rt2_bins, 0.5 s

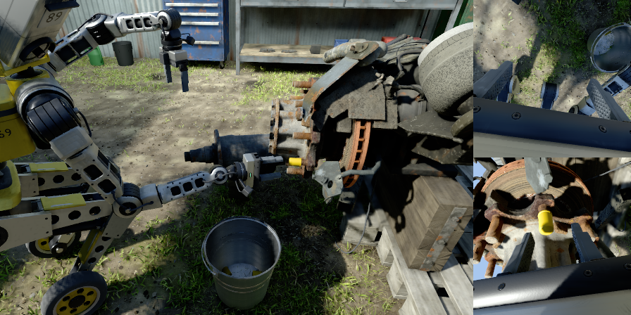R 613 -449 518, 91 -41 -3, -4 -1 -100, 55. L 461 -68 742, 0 0 -100, 0 -100 0, 110. Camera 5 -991 1096, 51 65 -56, 78 -62 0

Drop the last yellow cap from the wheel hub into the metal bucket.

0 172 110 134 131 121 127 127 128 128 128 128 128 128 0
